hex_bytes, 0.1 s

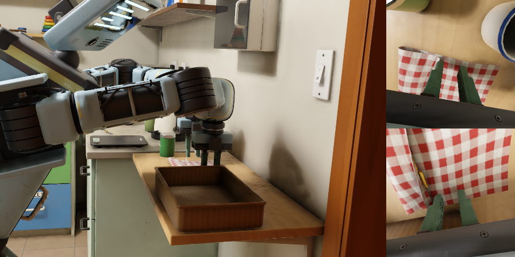R 66 351 1206, -1 100 -1, 97 1 24, 24. L 17 349 1427, 1 100 0, 97 -1 24, 24. Base. Camera 381, 1 18 98, 100 -5 0

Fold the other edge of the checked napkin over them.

8038D37CF800800800C847FE8D57CB800800800C6F800800800
